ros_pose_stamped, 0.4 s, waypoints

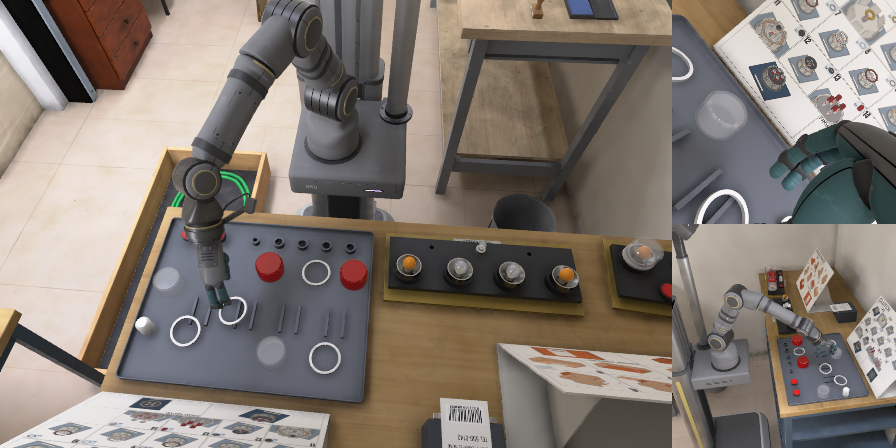R 537 -146 984, 0 0 -100, 99 13 0, 37, tips 13 14 104, 20 64 106, 5 64 105. Base. Camera 871 110 1735, -55 -8 -83, -10 99 -3
pose: {position: {x: 0.5371, y: -0.1463, z: 0.9836}, orientation: {x: -0.661, y: -0.750, z: 0.000, w: 0.003}}
gripper: {position: 0.0370}
thumb: {thumb_x: 0.0125, thumb_y: 0.0142, thumb_z: 0.1040}
index: {index_x: 0.0204, index_y: 0.0636, index_z: 0.1055}
middle: {middle_x: 0.0053, middle_y: 0.0641, middle_z: 0.1051}
base: {forward: 0.0000, left: 0.0000, turn_left: 0.000}

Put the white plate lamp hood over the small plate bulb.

pose: {position: {x: 0.5880, y: -0.2988, z: 0.9675}, orientation: {x: -0.703, y: -0.711, z: 0.001, w: 0.002}}
thumb: {thumb_x: 0.0127, thumb_y: 0.0149, thumb_z: 0.1040}
middle: {middle_x: 0.0053, middle_y: 0.0639, middle_z: 0.1050}
base: {forward: 0.0000, left: 0.0001, turn_left: 0.000}
